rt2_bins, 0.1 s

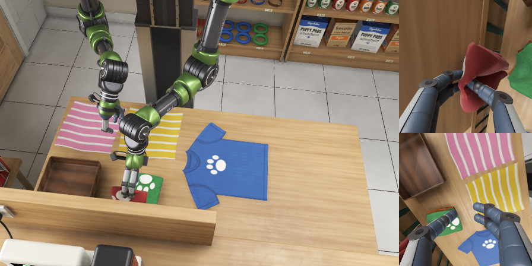R 336 -151 232, -1 0 -100, -94 34 1, 29, tips 0 -24 146, 12 22 147, -12 22 147. L 602 -48 226, 80 -10 -59, -59 7 -81, 1, tips 0 8 143, 12 -11 146, -12 -9 145. Base. Camera 1097 177 1356, -56 -1 -83, -6 100 4

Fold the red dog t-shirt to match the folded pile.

0 128 128 128 128 128 128 197 128 128 128 128 128 128 128 128 128 121 131 128 129 130 129 255 128 128 128 128 128 128 128 128 128 128 128 128
